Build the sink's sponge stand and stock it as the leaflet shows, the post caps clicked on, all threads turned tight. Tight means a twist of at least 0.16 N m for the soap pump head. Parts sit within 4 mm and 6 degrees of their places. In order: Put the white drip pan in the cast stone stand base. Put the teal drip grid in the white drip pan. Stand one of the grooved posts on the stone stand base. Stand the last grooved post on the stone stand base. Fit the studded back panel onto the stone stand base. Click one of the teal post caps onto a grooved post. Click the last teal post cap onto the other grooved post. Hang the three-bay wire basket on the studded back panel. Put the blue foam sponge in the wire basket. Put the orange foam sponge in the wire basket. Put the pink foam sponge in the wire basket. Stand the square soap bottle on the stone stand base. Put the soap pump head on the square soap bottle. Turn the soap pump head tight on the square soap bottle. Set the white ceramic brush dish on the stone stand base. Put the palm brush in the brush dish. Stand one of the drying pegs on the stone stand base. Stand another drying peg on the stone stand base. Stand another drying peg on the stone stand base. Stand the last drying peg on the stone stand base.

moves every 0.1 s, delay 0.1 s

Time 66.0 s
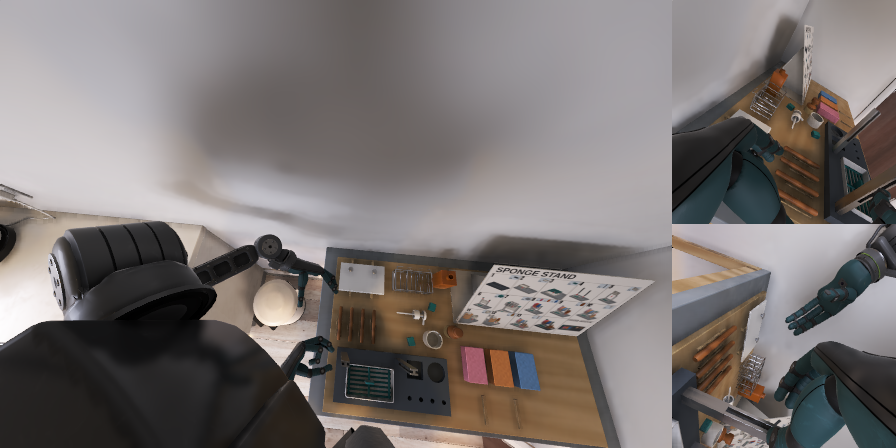C567 R496680225596527493508498600029t515525624i523568625m507569625r490541566e474623129 L483686266521550416410477463096t515512623i521394624m504394625r487393622e384625250

L457520489486498510500
L469513492490499508500
L484506496495500504500
hold
L500500500
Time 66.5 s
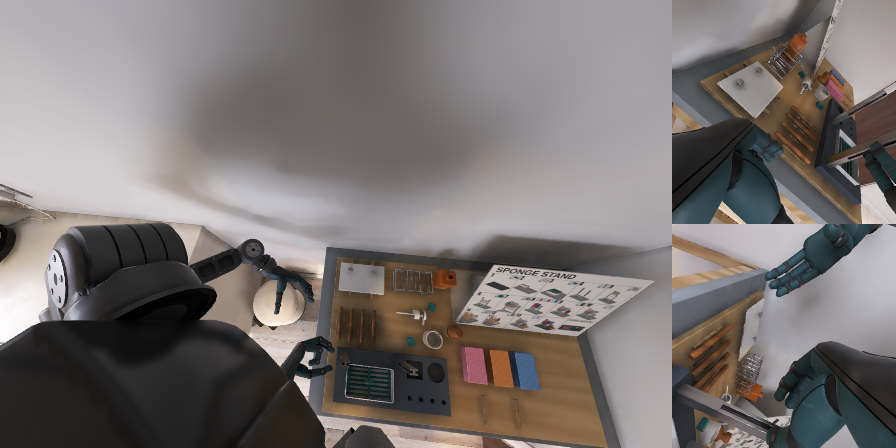C567 R496680225596527493508498600029t515525624i523568625m507569625r490541566e475623128 L467692261519536409415459467096t515512623i521394624m504394625r487393622e378620248

hold
hold
Rt500493501i501510500m500504500r500500501
Rt499473501i500531498m500520500r499499513
Rt499455493i499545490m499539495r497523540
Rt501450482i497546483m498551485r496562546
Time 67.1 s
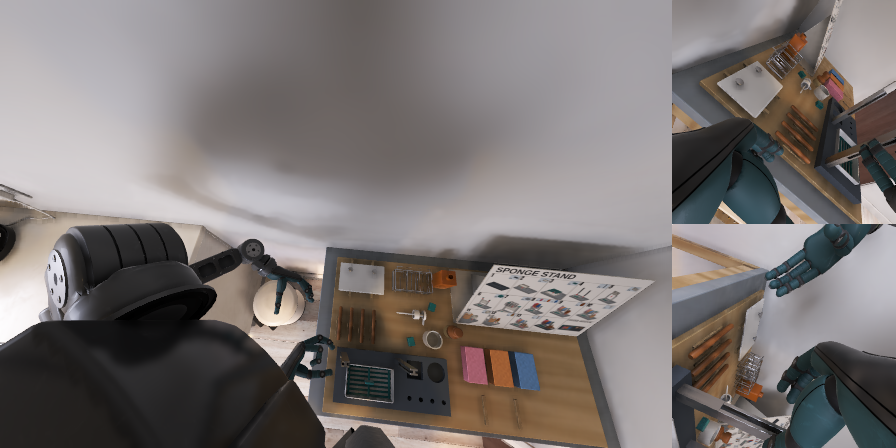C567 R496680225596527493508498600049t514515626i524582626m507576626r490540570e475623128 L467692261518536409415459467096t515512623i521394624m504394625r487393622e378620249

Rt501465481i497530485m498536486r498588520
Rt499483488i498515491r500566496
Rt500494494i500505496m499509494
Rr501508494
R500500501501499501500t501504503i500493505m500494505r500494505
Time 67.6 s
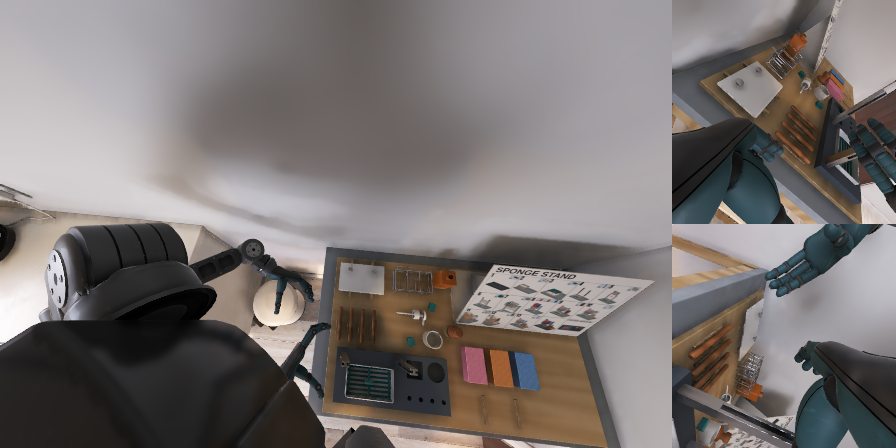C567 R496680225596527493508498600096t514464607i521629607m504628610r487629606e475623128 L467692261518536409415459467096t515512623i521394624m504394625r487393622e378620249

R498497505507495503500t500512510i500489510m500488510r500489509
R496493510514490506500t500512509i500489509m500488509r500489509
R495489516519485510500t500510507i500490508m500495504
R494486521522482513500t500506503i500494504m500495503r500496503
R493484523523480514500t500504502r500496503
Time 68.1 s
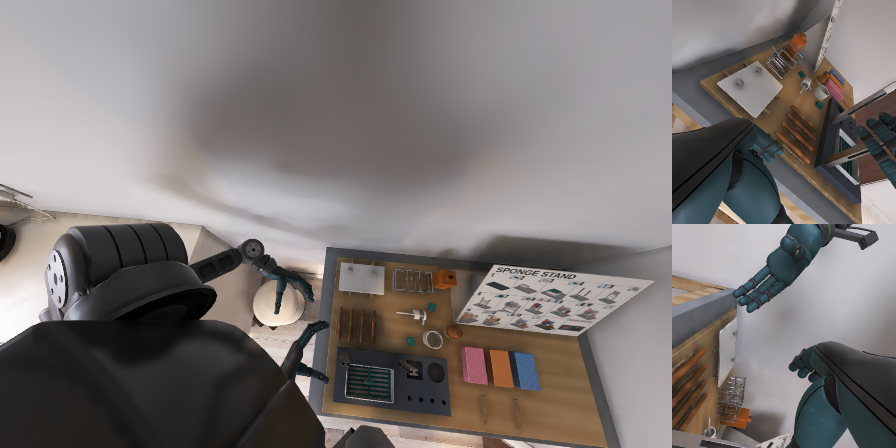C567 R494677230593535511495481598096t515476616i521617618m504617619r488618615e482625124 L467692261518536409415459467096t515512623i521394624m504394625r487393622e378620249

R494484524522479515500t500499500i500497501m500499500e547514494
R495483525520479517500t500497498i500496502m500498501e549514498
R496482526518478518500t500497499i500500499m500500501e550513502
R497481526515477518500t500502501i500500499m500501500e550512504
R499481527512475518500t500507503i500498501m500499500
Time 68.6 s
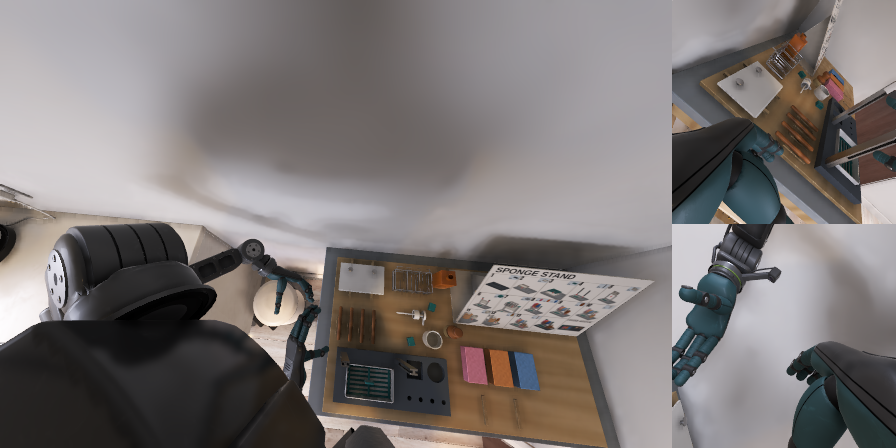C567 R489668246563546562472439574096t515477617i521611620m504614621r488614618e506632121 L467693261518536409415459467096t515512623i521394624m504394625r487393622e378620249

R501480527509474519500t500502500i500502499m500499500
R504481527505473520500t501500500i500502500
R509483526499473519500t500499499i500502499
R513486526495473518500
R517494525490475517500
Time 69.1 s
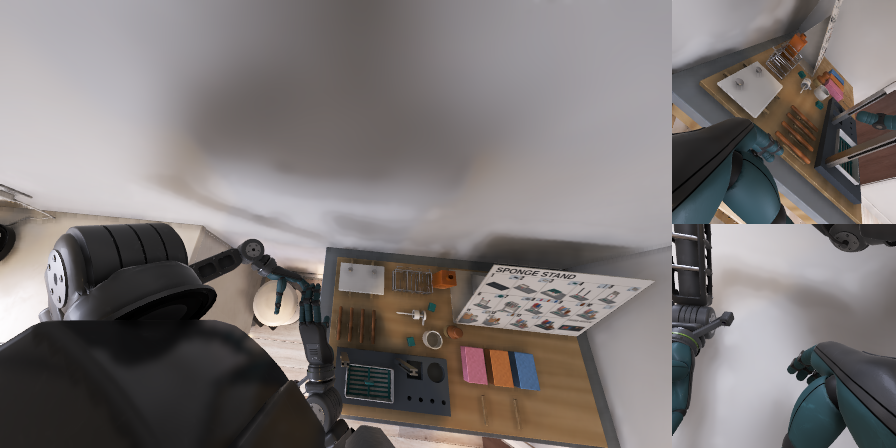C567 R490658261510553584467422553096t515481619i521613620m504613621r488614618e532635127 L467692261518536409415459467096t515512623i521394624m504394625r487393622e378620248

R521503525486477516500
R523514525481480515500t500499500
R527523525478483513500
R525529521477489510500
R526528519477494505500
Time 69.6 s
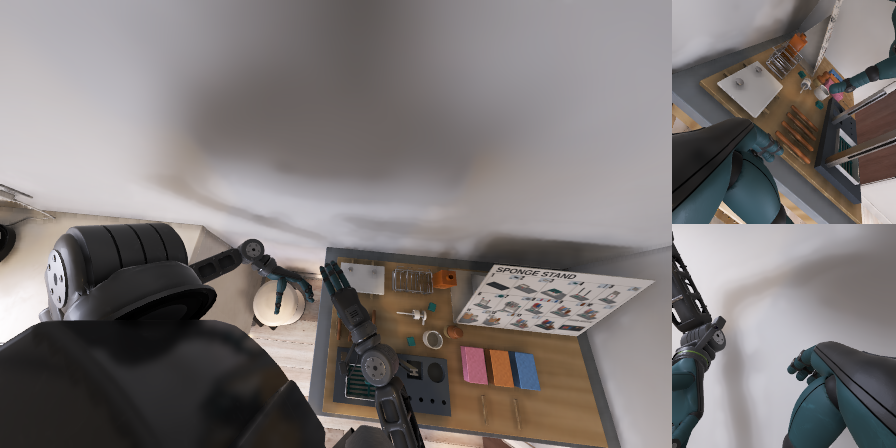C567 R498663272468570563467429562096t515480618i521613620m504613621r488614618e548637142 L467692261518536409415459467096t515512623i521394624m504394625r487393622e378620249

R523528516476498502500
R521528515477502500500
R521528514477506497500
R520529513478509494500
R519529512480512492500
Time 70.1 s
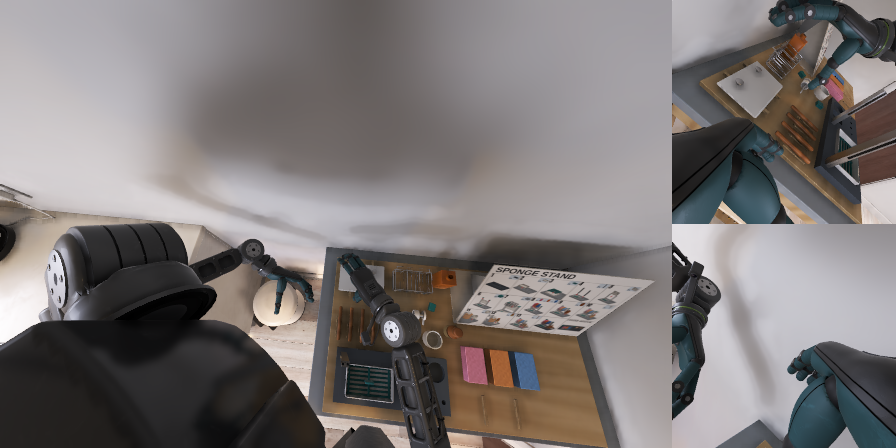C567 R510679280463588529468459585096t515480618i521613620m504613621r488614618e551640158 L467692261518536409415459467096t515512623i521394624m504394625r487393622e378620249

R518528510482514491500
R516527508485516489500
R515525507489517488500
R513524505492517488500
R512524504494517488500e477506508
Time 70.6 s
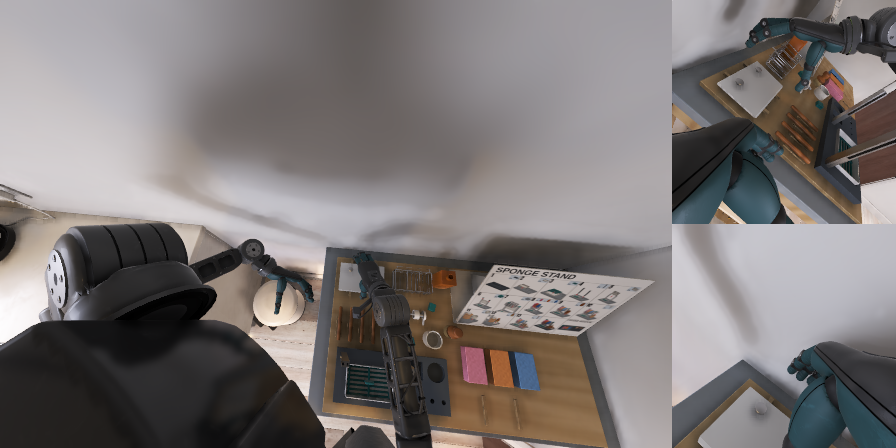C567 R521695284485599506491493599096t515480618i521613620m504613621r488614618e542644167 L467692261518536409415459467096t515512623i521394624m504394625r487393622e378620249

R510519504496514489500e482504507
R507513503498510492500
R503507501499505495500
hold
hold
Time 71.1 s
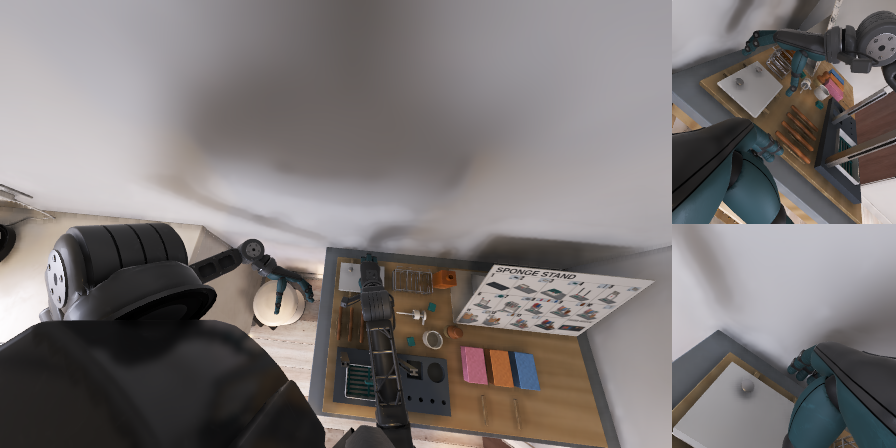C567 R525703286500600502510498600096t515480618i521613620m504613621r488614618e533646171 L467692261518536409415459467096t515512623i521394624m504394625r487393622e378620249

R499513500501500500500
R498526501501500501500
R498529500501500501500
R499523501
R499514500
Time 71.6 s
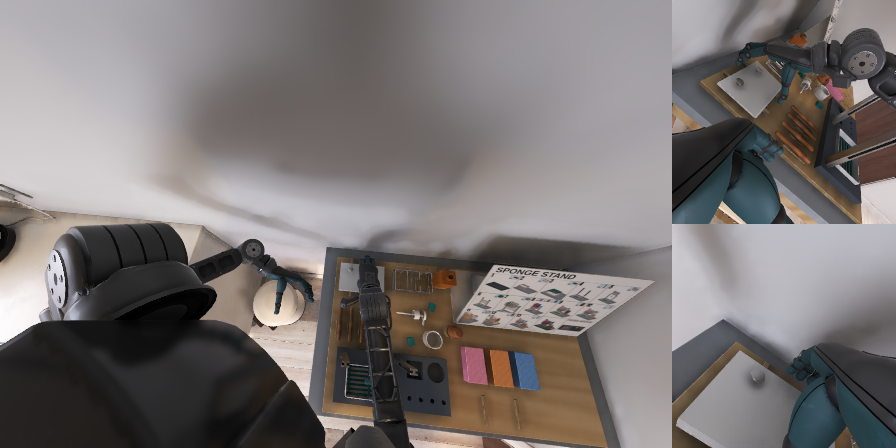C567 R525712286499600503510497599096t515480618i521613620m504613621r488614618e531647171 L467692261518536409415459467096t515512623i521394624m504394625r487393622e378620249

hold
hold
Rt500504503i500496503m500496503r500495503
hold
Rt500505503i500494503m500495503r500494503
Rt500506503i500493503m500495502r500494502
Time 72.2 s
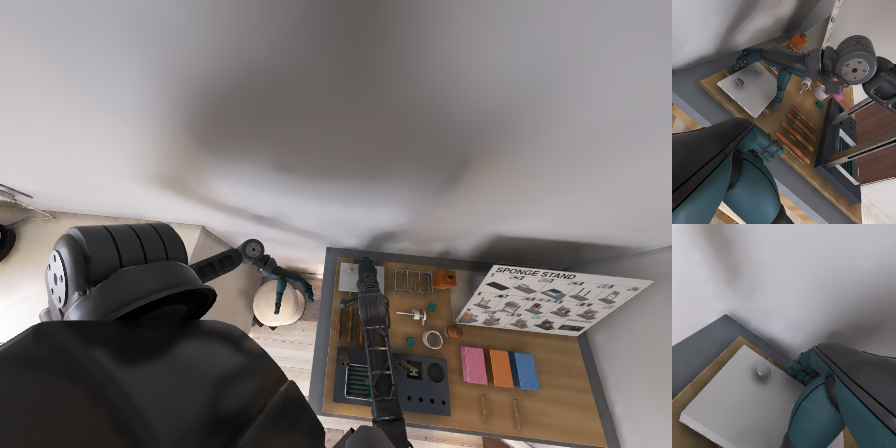C567 R524714286499600503510497599096t515482621i521611622m504611623r488610620e531647172 L467692261518536409415459467096t515512623i521394624m504394625r487393622e378620249

Rt500507502m500495501r500495501
Rt500506502i500498501m500495501r500495500
Rt501500500i500501499m500494500r499500500
Rt500502500i500498500m500499500r500499500
Rt500507502i500496501m500499500r500498501
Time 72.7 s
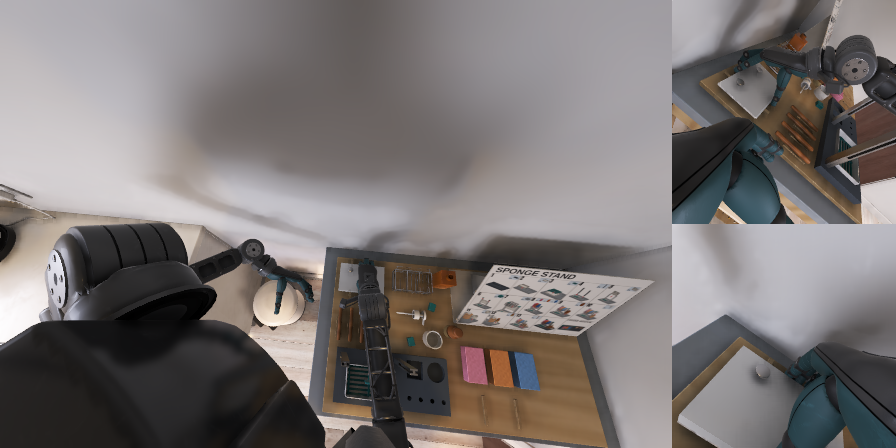C567 R524714286499600503510497599096t515486622i521606624m504604625r487605621e531647172 L467692261518536409415459467096t515512623i521394624m504394625r487393622e378620249

Rt499513503i500494502m500498501
Rm500497501
hold
Ri500494502m500496500
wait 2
R500484499501500500500
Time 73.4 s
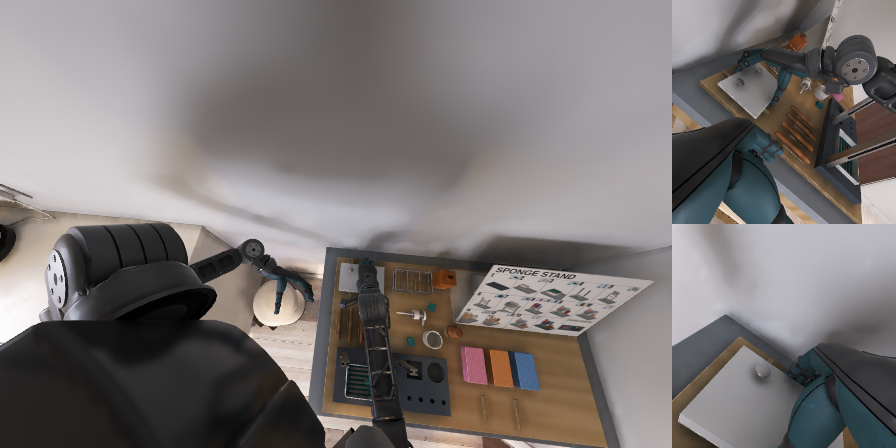C567 R524714286499600503510497599096t515488623i521605624m504605625r487605622e531647172 L467692261518536409415459467096t515512623i521394624m504394625r487393622e378620249

R501467497503500501500
R503454487511500503500
R506450476519500505500
R506451466524500505500
R506452463526500505500
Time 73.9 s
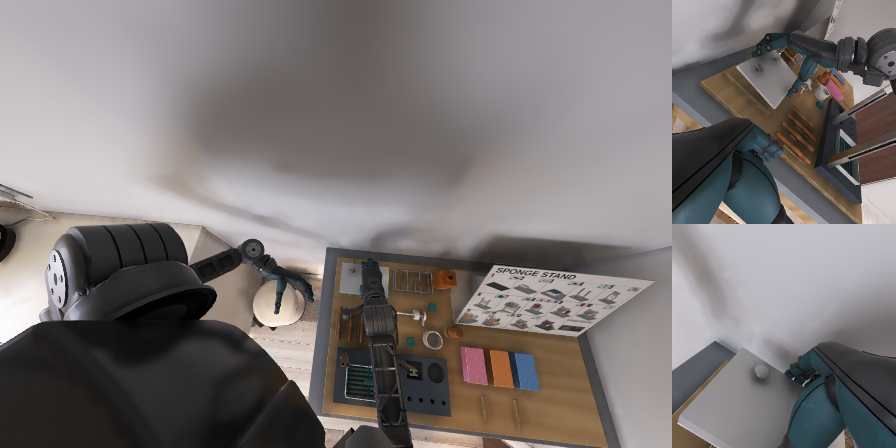C567 R525697281495598518510483598096t515488623i521605624m504605625r487605622e533646158 L467692261518536409415459467096t515512623i521394624m504394625r487393622e378620249

R504455461527500504500
R504457461526500503500
R502464463525500501500
R502472466524500499500
R501477467523500497500
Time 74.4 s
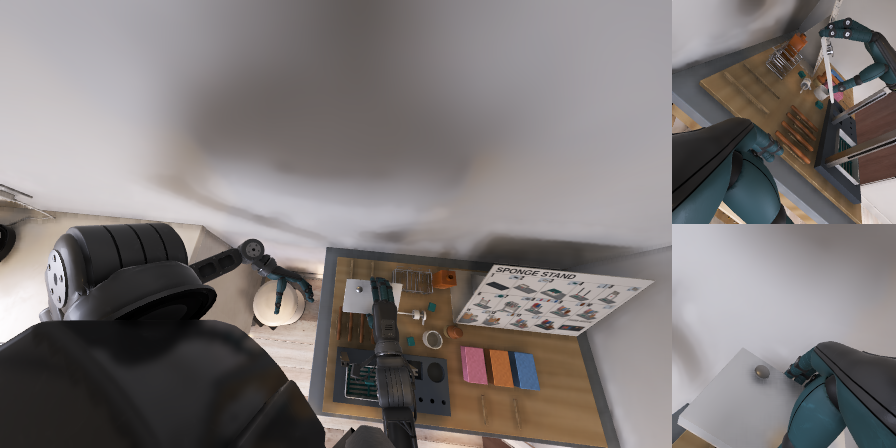C567 R528676265490582556512445582096t515488623i521605624m504605625r487605622e534634126 L467692261518536409415459467096t515512623i521394624m504394625r487393622e378620249

R500479467522500497500
R499480467522501496500
R500480466523502496500
R499479465523503495500
R499479463523503495500
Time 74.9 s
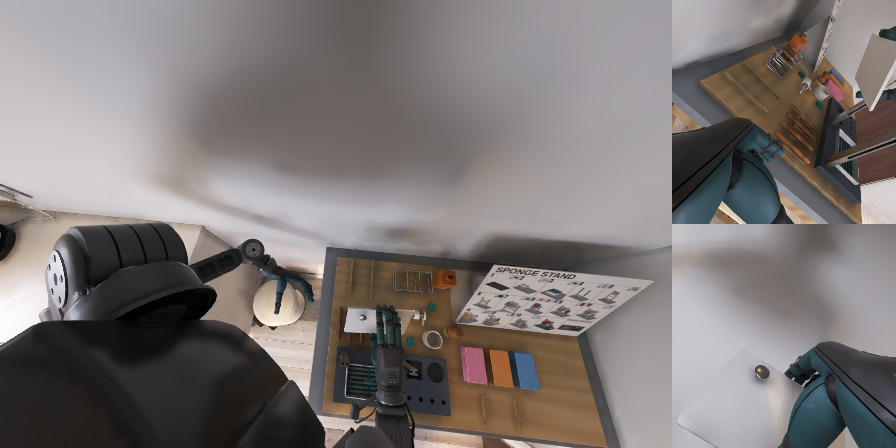C567 R528661246495549587509414549096t515488623i521605624m504604625r487605622e525624111 L467692261518536409415459467096t515512623i521394624m504394625r487393622e378620249

R499480462523504495500
R500481463523505495500
R499486465522506495500
R499493469519506495500
R499505480513504497500
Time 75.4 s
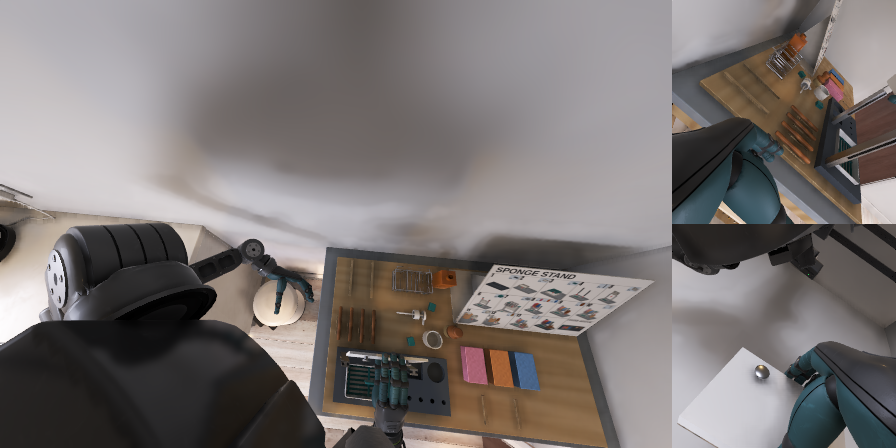C567 R528650227506511599502401511096t515488623i521605624m504604625r487605622e518618105 L467692261518536409415459467096t515512623i521394624m504394625r487393622e378620249

R500514492507502499500
R500512499
Ri499496501
L500500499499500500500
hold
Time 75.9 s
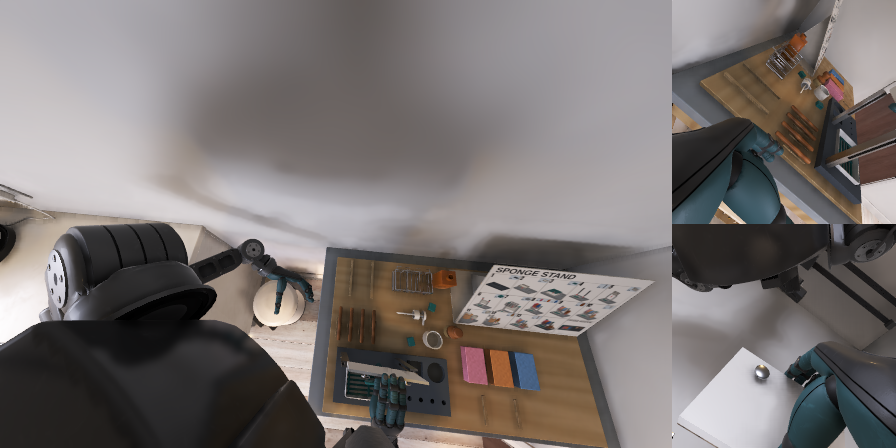C567 R528653221510498599499400498096t515488623i521605624m504604625r487604622e515621108 L467692261518536409415459467096t515512623i521394624m504394625r487393622e378620249

hold
hold
hold
R500501500500499500500
R501503499
R501504499500498499500
